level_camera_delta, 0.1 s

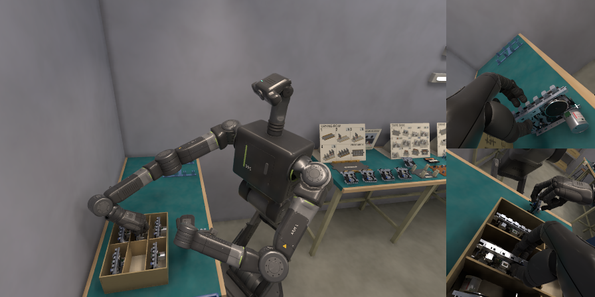R -301 804 652, -1 99 13, 99 0 13, 9, tips 15 34 124, 24 57 126, 6 58 125, -10 43 56, -22 42 51. L -85 819 669, -3 97 25, 13 25 -96, 29, tips 15 -26 124, 23 -70 125, 6 -70 125, -10 -40 66, -22 -39 59. Base. Camera 1686, 4 50 87, 100 -8 0

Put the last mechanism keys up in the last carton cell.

R500509500500500500491t503523491i498487495m499489495r500499500l500500500 L500502500500500500493t500496500i500504500m500504500r500500500l500500500 B500500500
